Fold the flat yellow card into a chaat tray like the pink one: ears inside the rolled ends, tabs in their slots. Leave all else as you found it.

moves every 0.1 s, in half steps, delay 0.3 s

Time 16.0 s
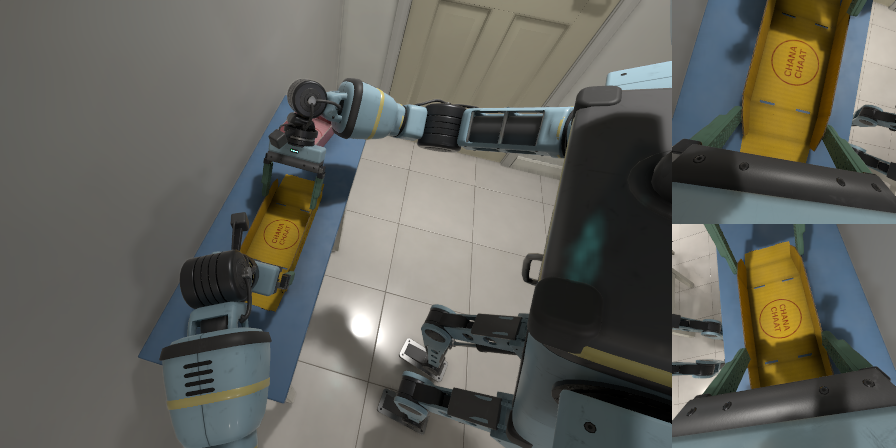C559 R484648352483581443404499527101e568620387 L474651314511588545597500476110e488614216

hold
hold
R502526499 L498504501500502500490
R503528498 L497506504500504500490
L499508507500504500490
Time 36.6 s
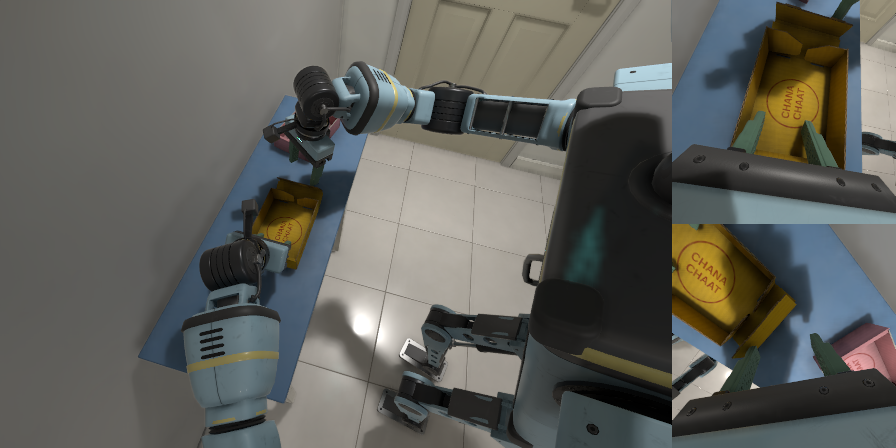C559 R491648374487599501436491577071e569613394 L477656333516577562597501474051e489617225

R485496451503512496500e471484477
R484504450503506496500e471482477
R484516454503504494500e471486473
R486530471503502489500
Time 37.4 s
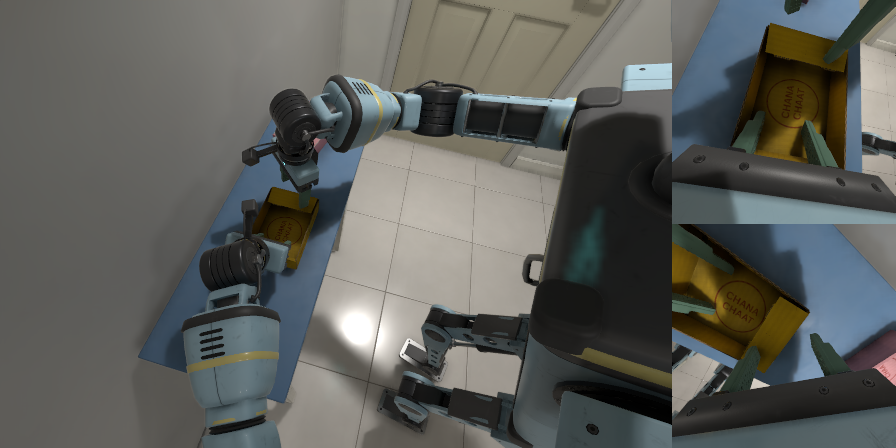C559 R487648358496600505446494584071e559607386 L477656333516577562597501474051e489617225

R497510511509464509500
R498504513512466514500
R498498513514472517500
R501492511519488522500
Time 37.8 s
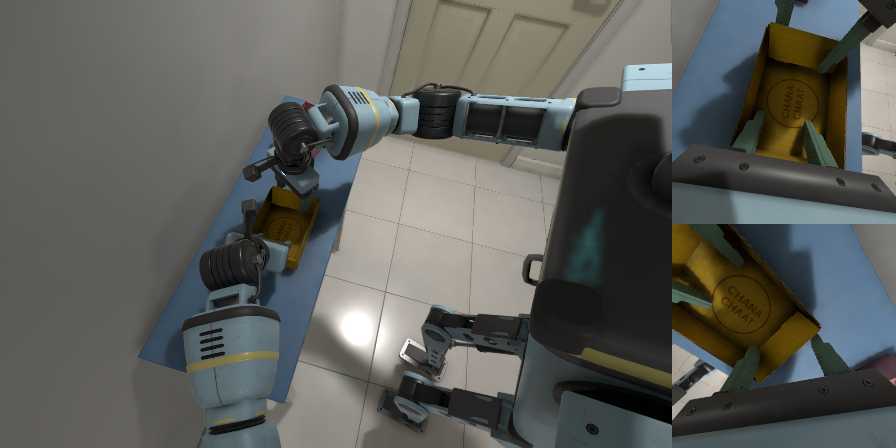C559 R486653357493599507429490570071e559608385 L477656333516577562597501474051e489617225

R502488508521500525500
R500488504517490523500
R498494501513476516500
R498516501504472503500
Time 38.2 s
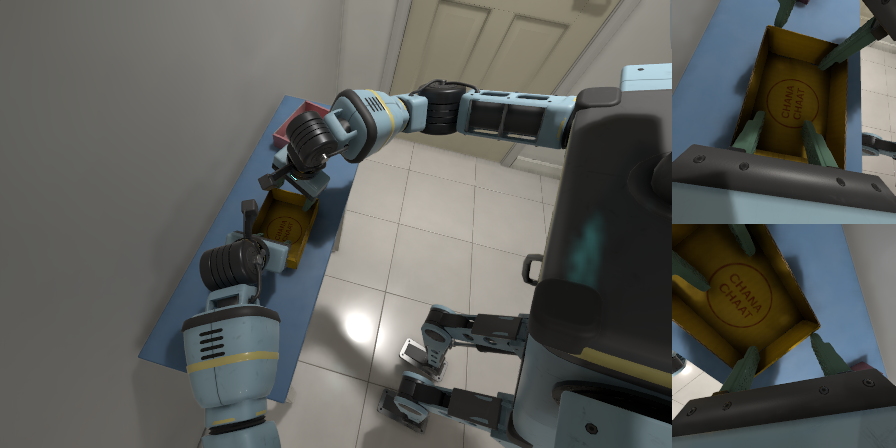C559 R486652358477596516423472557072e563609390 L477656333516577562597500474051e489617225

R497536504498478492500
R498538508499488489500
R500534509500494491500
R500532509
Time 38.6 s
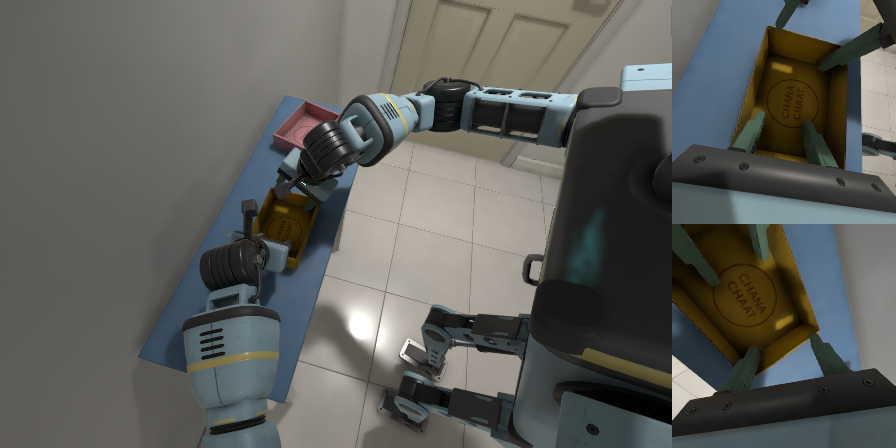C559 R486652357466592516418462543070e566609394 L477656333516577562597500474051e489617225

hold
R500532509500498491503
R500530509 L503532496
R500510504 L502528499
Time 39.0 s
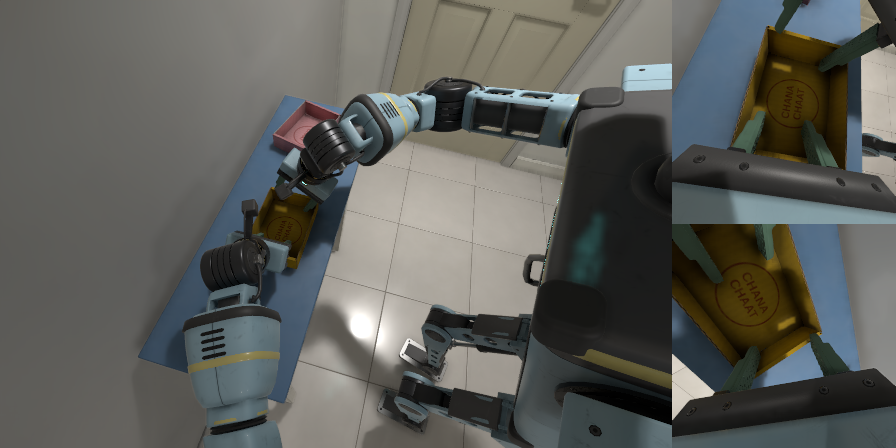C559 R486652357465593515417462541070e567609394 L477656333516577562597501475051e489617225

R497486499 L500520500
R497458495491490491500 L500504500
R498434492481484495500 L500482500498502501500
R505436497477482496500 L502452495496502505500
R510444501476484497500e515490519 L501430490492500511500
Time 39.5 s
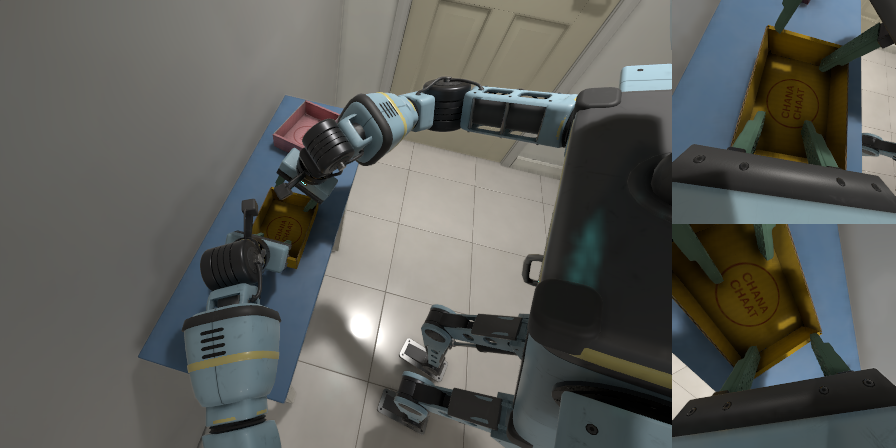C559 R485651357466593515417463541073e566609394 L477656333516577562597500475051e489617225

R509468504483490498500 L501452493493500508500
R504490503 L501484497
R500502500 L500502500498500501500
hold
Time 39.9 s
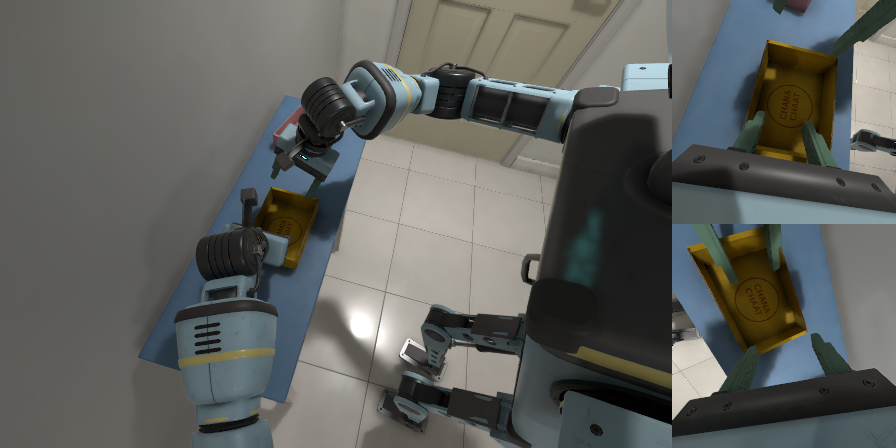C559 R486637357468594495411472535073e568604398 L477646332512580558597504474051e486611225

hold
hold
hold
L502502499
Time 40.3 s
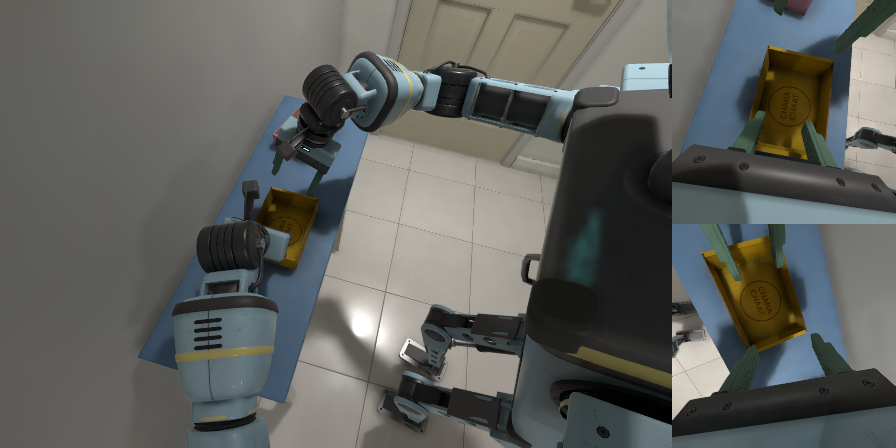C559 R487636357468595493410472535073e568604398 L477645332511581557596505474051e486611225

R502502499
L502502499
hold
hold
R516490512490494499537 L505466477496500505540
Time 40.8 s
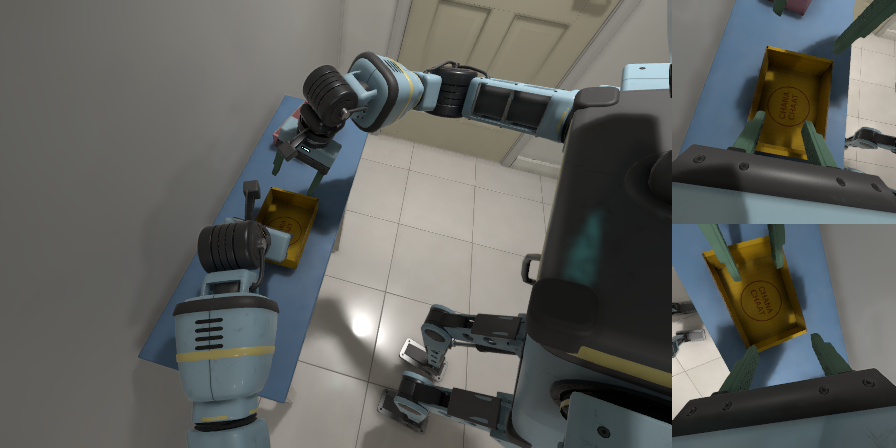C559 R487636356468595493410472535073e568604398 L477645332511581557596505474051e486611225

R531478524478488498500 L510434451491498512540
R539478529475486500500 L514432435488498516540
R536488528475484500500 L517452431487500514540
R529494523474484498500 L513472436487500514530
R521498518476486497500 L509484447489500513500
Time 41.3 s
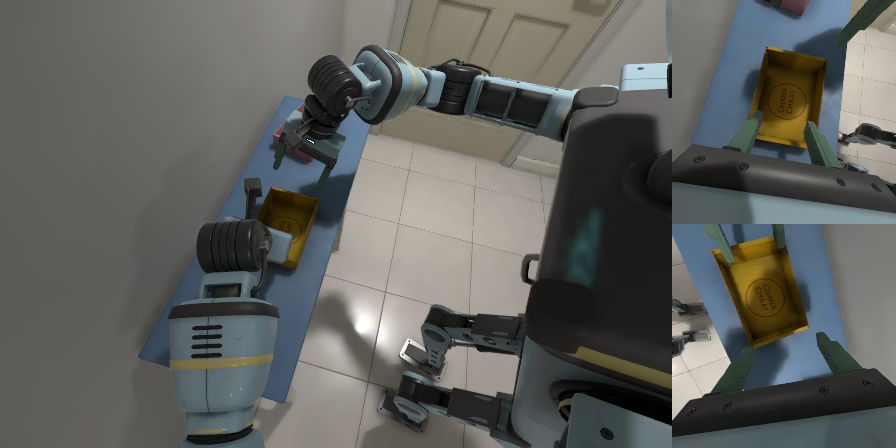C559 R490634359469594485409476533094e572605402 L478638327507583555596508475065e484607221

R514500508486492499500 L506494469493500508500
R504500503494496501500
hold
hold
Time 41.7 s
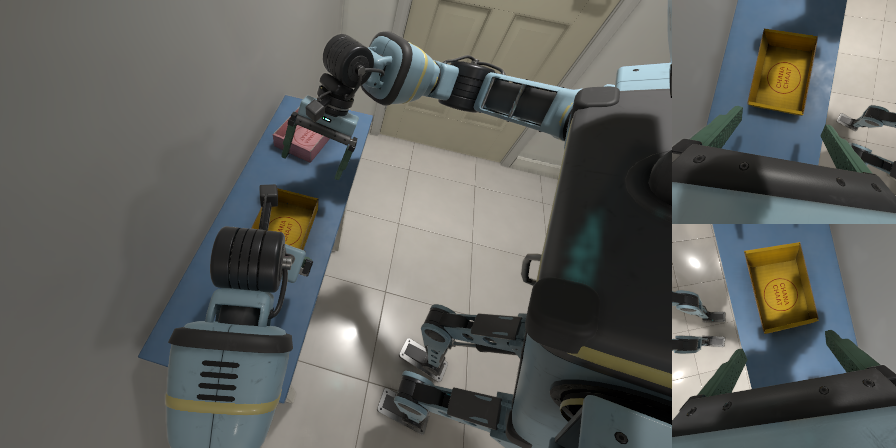C559 R496632364473589464405482527110e581607407 L481631313498588547595517474110e484601212

hold
hold
hold
hold
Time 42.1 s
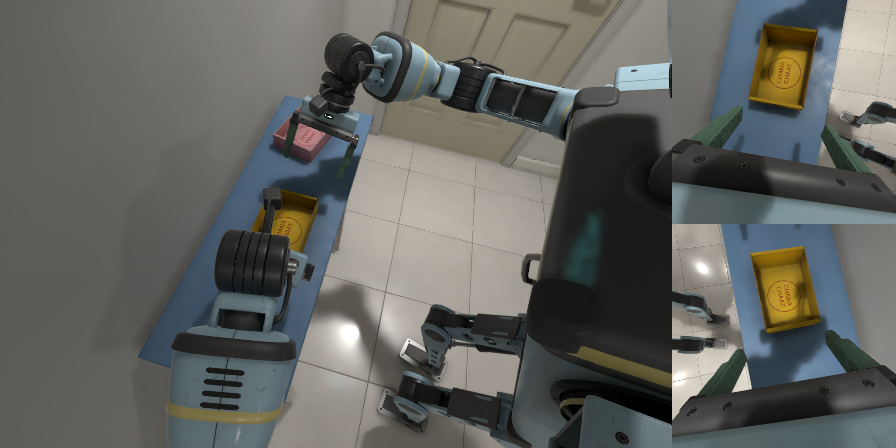C559 R497632364473588461405482526110e582608408 L482630312496588547595518474110e484600211

hold
hold
hold
hold
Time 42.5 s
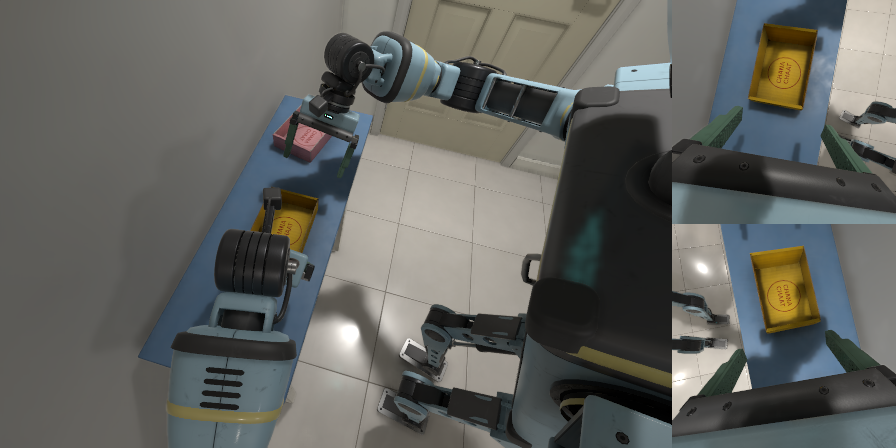C559 R497632364473588462405482526110e582608407 L482630312496588547595518474110e484600211

hold
hold
hold
hold
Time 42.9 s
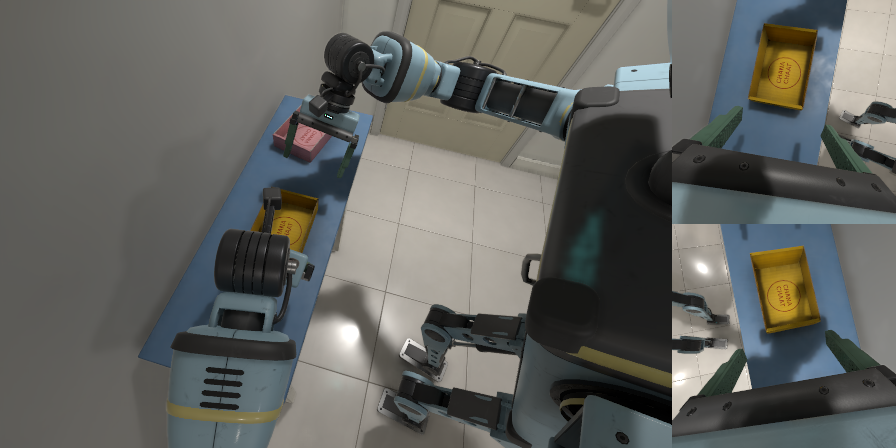C559 R497632364473588462405482526110e582608407 L482630312496588547595518474110e484600211

done
